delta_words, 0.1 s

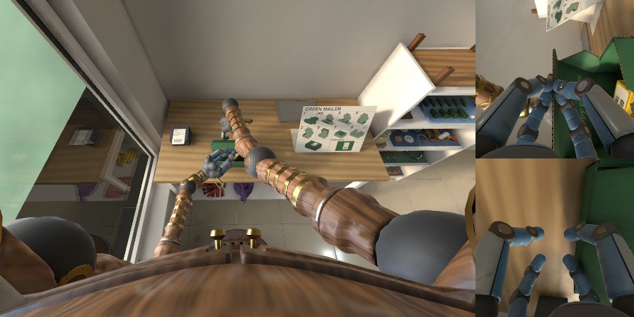R -37 963 689, -1 99 12, -71 8 -70, 53, tips 0 -37 179, 35 -1 178, -1 35 178, -37 0 179. L -29 852 483, 76 -5 65, 46 75 -48, 0, tips 0 9 178, 13 -2 179, 1 -11 178, -11 0 179. Base. Head -1 62. Camera 1896, 0 88 47, 100 0 0

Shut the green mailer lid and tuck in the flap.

R down 2 near 2 tipaway 0 open 2t500500500i504502501m502502500r500500500 L down 11 away 5 tipaway 9 ccw 1 close 1t500479486i466504476m498530479r534500475 B500500500 E501500
